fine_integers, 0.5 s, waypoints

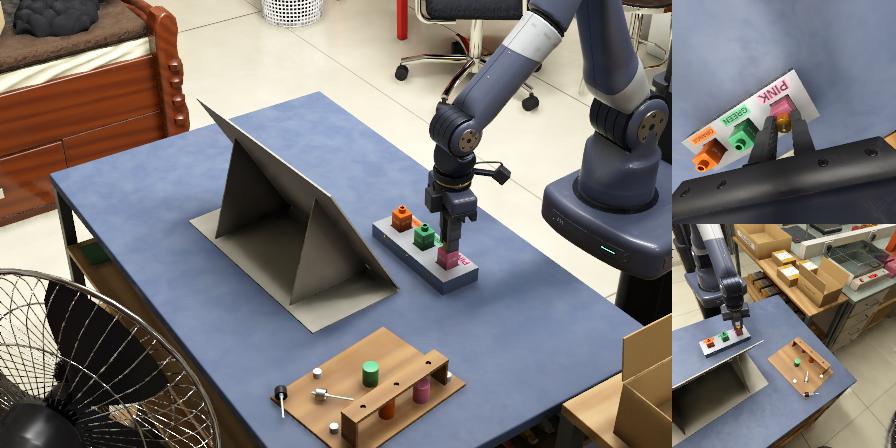R 453 -52 83, -1 1 -100, 34 94 0, 19. Base. Camera 1508 997 1150, -50 -65 -57, -79 61 -1
45307,-5214,8290,-5449,-30873,-90,1900,0,0,0

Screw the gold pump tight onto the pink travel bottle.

45308,-5256,8248,-13966,-28026,-49,0,3,3,5
